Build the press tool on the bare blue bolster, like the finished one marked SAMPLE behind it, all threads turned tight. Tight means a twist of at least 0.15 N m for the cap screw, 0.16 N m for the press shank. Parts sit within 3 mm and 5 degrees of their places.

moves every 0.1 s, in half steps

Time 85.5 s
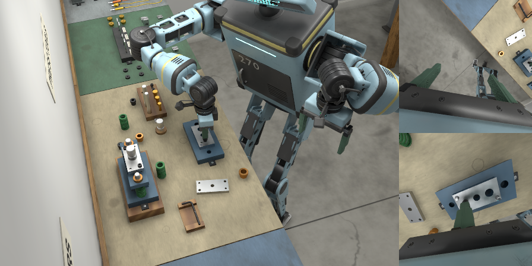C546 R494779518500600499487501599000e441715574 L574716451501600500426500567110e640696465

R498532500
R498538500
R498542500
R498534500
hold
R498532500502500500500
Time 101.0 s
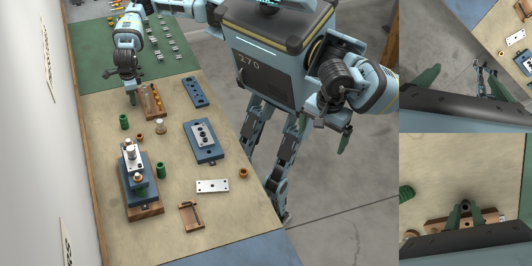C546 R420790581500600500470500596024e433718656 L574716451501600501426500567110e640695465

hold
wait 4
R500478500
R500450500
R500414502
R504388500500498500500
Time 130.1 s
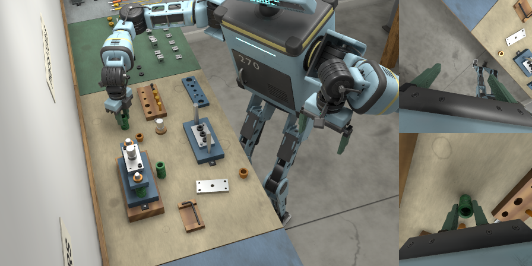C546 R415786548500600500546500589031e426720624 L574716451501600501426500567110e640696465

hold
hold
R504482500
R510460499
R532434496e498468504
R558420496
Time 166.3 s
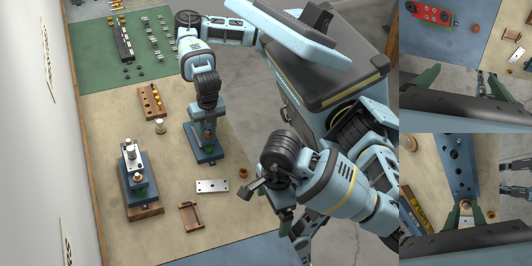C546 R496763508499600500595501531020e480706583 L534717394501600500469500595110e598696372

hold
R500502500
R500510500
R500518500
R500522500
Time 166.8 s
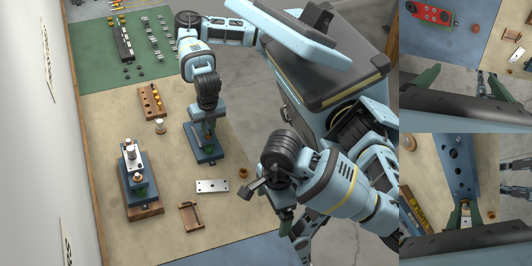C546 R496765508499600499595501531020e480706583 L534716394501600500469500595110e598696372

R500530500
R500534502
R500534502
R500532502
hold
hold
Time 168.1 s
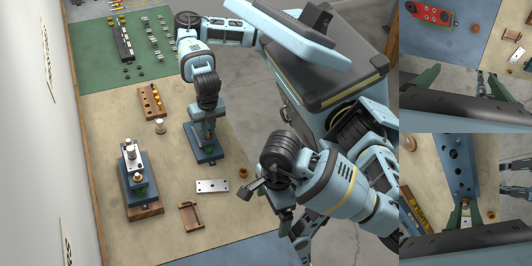C546 R496763508500600500595501531025e480706583 L534716394501600500469500595110e598696372

R532472474
R553500454e498486438
R568524441
R576542437
R576554439
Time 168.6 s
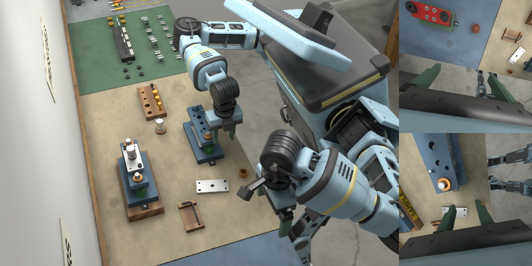C546 R512764496499600500595501531045e480704566 L534716394501600500469500595110e598696372

R570564443
R561570450
R544564465
R525552480
R509536491
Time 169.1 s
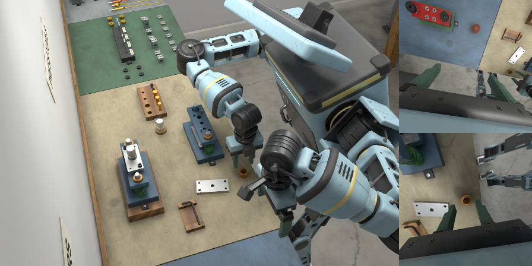C546 R526780485500600500595500531045e483714548 L534716393501600500469500595110e598696372

R502522498
hold
hold
hold
hold
hold
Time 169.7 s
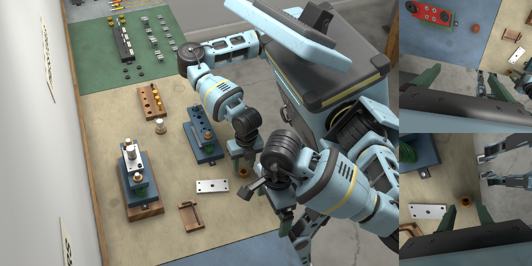C546 R526783484500600500595500531045e483716548 L534716394501600500469500595110e598696372

R500520498
R502538498500502500500
R502536498
R500522500
R500510500
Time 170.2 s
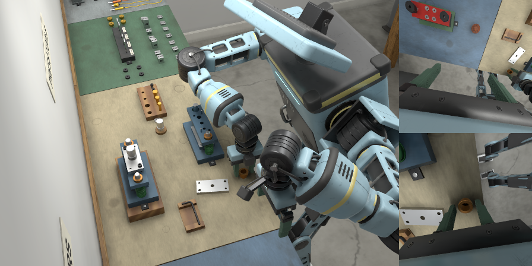C546 R526790484500600500595500530045e484720547 L534716394501600500469500595110e598696372

R500504500
hold
R500500500
R500500500500500500460
R500500500500500500460
R500500500500500500460
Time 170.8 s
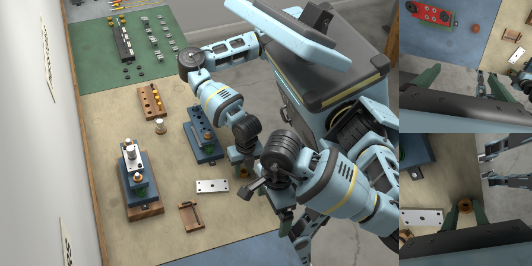C546 R526790484500600500595500530032e484720547 L534716394501600500469500595110e598696372

hold
hold
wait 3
R500480500
R496456504
R485432521e490452529
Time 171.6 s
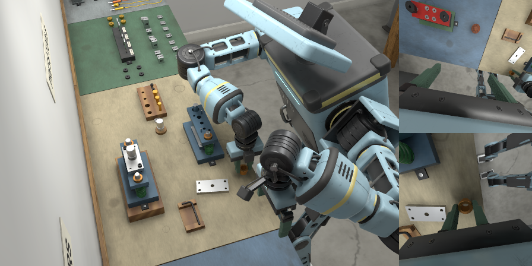C546 R526784485500600500595500530032e483718548 L534717393501600500469500595110e598696372

R475416542
R462412561
R451420575
R443430584
R442436588
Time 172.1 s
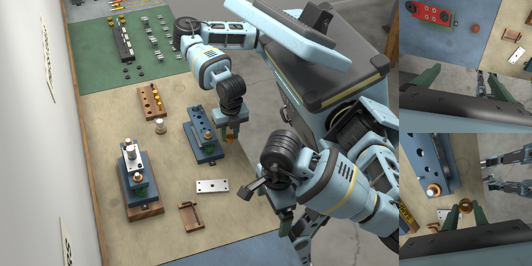C546 R513762503500600499595501530032e480705570 L534717394501600500469500595110e598696372

R440442590
R438448592e520478619
R436456596e530482618
R436462598
R434470599
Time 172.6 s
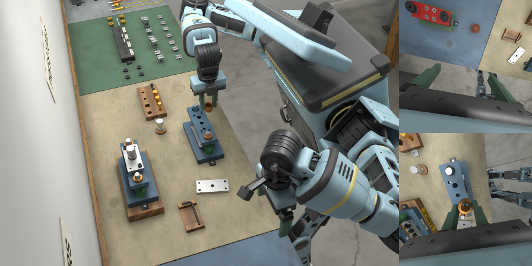C546 R495750529500600499595501530032e486700603 L534716394501600500469500595110e598696372

R436482594
R449504578
R463522555502500500500
R480524525
R492518507
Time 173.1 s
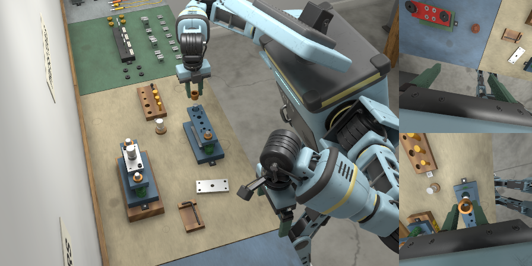C546 R485752544500600500595500530032e494705620 L534716394501600500469500595110e598696372

R500510500
hold
hold
hold
hold
R502516496
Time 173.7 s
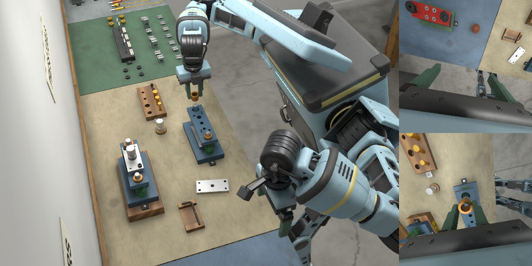C546 R485753544499600500595501530032e494706620 L534716394501600500469500595110e598696372

R502534496
R502540498e498512498
R500538498e500510502
R500538500e500512502
R500536500
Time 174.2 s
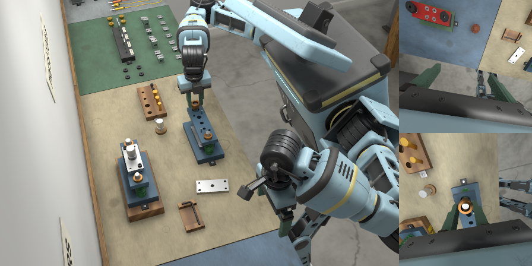C546 R485764543500600500595500530032e493709620 L534717394501600500469500595110e598696372

R500528500
R498516500
R500512500
hold
hold
hold
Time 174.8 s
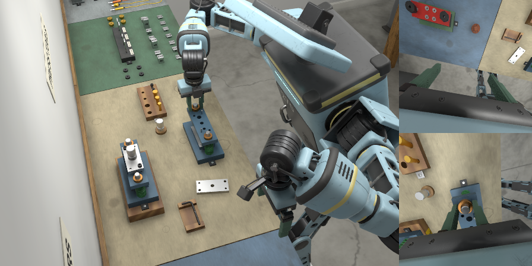C546 R485767543500600500595500530032e493711620 L534716394501600500469500595110e598696372

R500492500
R500488500500496498500
R500488500500470500500
R500494500500444500500
R502498500500434500500
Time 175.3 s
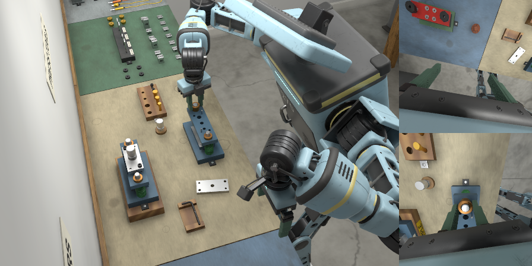C546 R485765543500600500583500555032e493711620 L534716394501600500469500595110e598696372

R500500500500436500500
R500504500500458500500
R500508500e500498500
R500512500e500498500
R500514500
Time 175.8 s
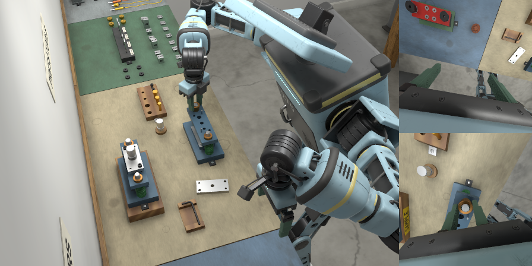C546 R485766543499600500567501574032e493711620 L534716394501600500469500595110e598696372

R500516500
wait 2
R500506500
R500500500
hold
R500500500500500500510
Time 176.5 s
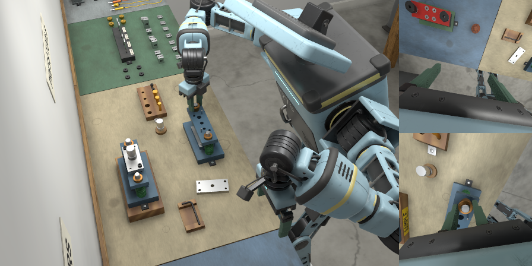C546 R485766543500600500567500574032e493711620 L534717394501600500469500595110e598696372

hold
hold
hold
R500498500
R500488500
R500478500
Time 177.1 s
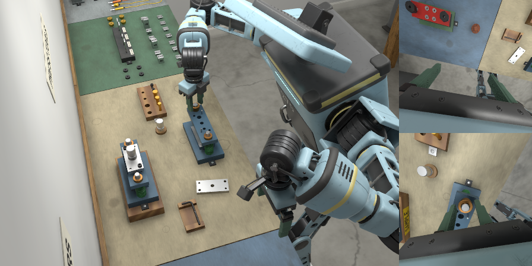C546 R485764543500600500567500574042e493710620 L534716394501600500469500595110e598696372

R500482500
hold
hold
R500500500500500500481
hold
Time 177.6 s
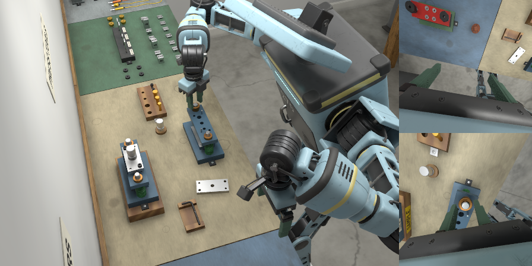C546 R485763543500600500567500574031e493710620 L534716394501600500469500595110e598696372

hold
hold
R500502502
R500510502
R500518500
R500524500
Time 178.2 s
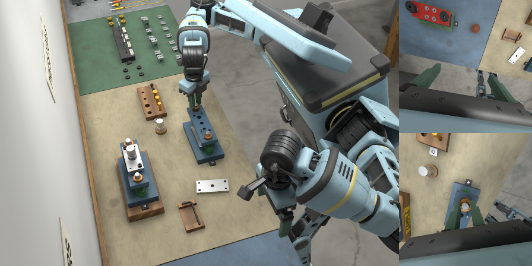C546 R485764543499600500567501574023e493710620 L534716394501600500469500595110e598696372

R498532500
R498538500
R498542500
R498536500
hold
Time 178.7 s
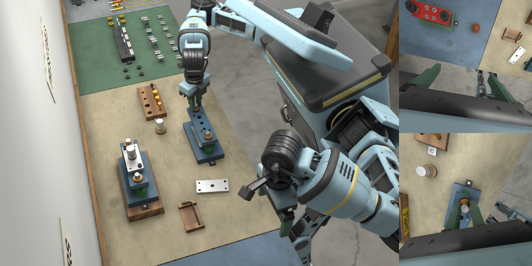C546 R485766543499600500567501574023e493711620 L534717394501600500469500595110e598696372

hold
R498494500
R496462502500502498504
R481446509500508500500e507474508
R465454522500516500500e513474515
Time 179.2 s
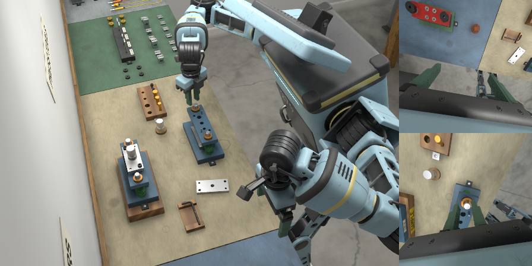C546 R482759545500600500570500571027e494709621 L534716394501600500469500595110e598696372

R440480538500526500500
R419504551500536500500
R409522556500540500500
R409532554500538500500
R415542552500536500500
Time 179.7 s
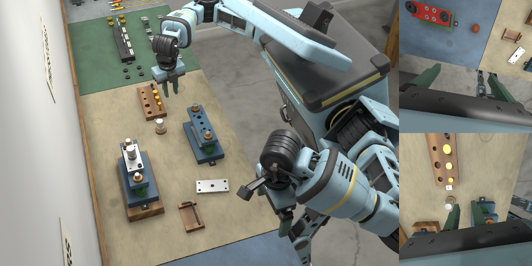C546 R460762558501600500590499544027e497710625 L534716394501600500469500595110e598696372

R423550547500532502500
R442552536500522502500
R463548522500514502500
R483534509
R494520500
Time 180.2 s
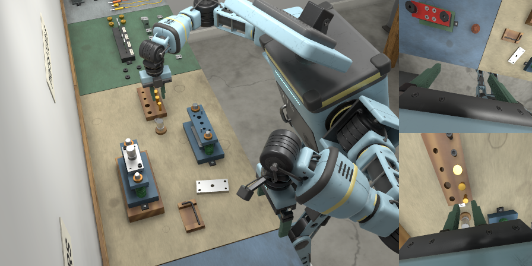C546 R449774565500600500595500530027e497715625 L534716394501600500469500595110e598696372

R500510498
hold
hold
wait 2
R500520502
R500536502502500500500e498504498
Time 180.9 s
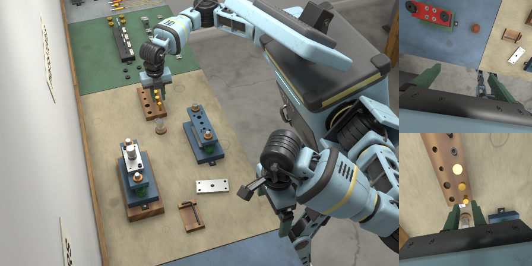C546 R449776565500600500595500530027e497716625 L534716394501600500469500595110e598695372

R500536502
R500522500
hold
R500504500
R500500500500500500473
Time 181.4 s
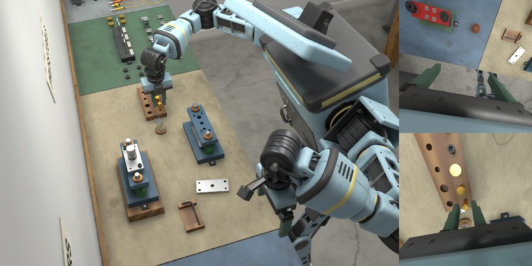C546 R449782565500600501595500530027e497716625 L534716394501600500469500595110e598696372

hold
R500500500
hold
hold
hold
R500474500
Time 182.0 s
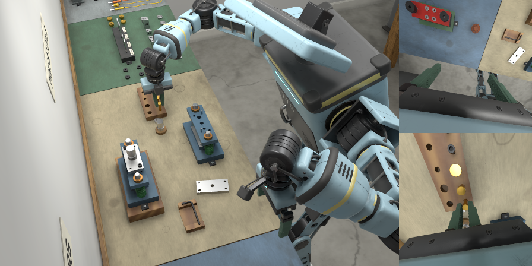C546 R449781565500600501595500530013e497716625 L534717394501600500469500595110e598696372

R504444498
R519424481500508500500
R535418460500518500500
R554424438500526500500
R567434427500532500500e482470473
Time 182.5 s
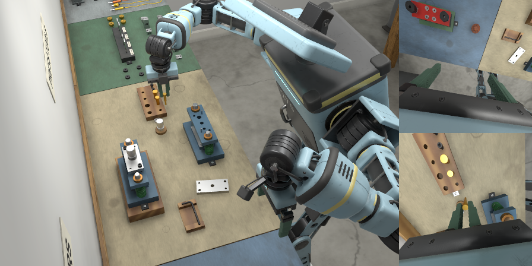C546 R458761555499600501599501515013e496711624 L534716394501600500469500595110e598696372

R575444419500534498500e478468465
R577452417500536498500e473470454
R578460413500538500500e471472448
R580466413500538500500e470470440
R580476411500538498500
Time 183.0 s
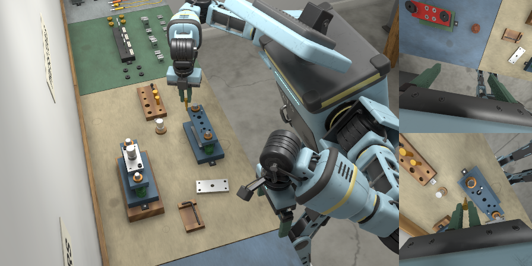C546 R480750533500600501598501481013e489702611 L534717394501600500469500595110e598696372

R578488413498538500500
R565512428498530500500
R549526447498522500500
R526528472500512498500
R507522491
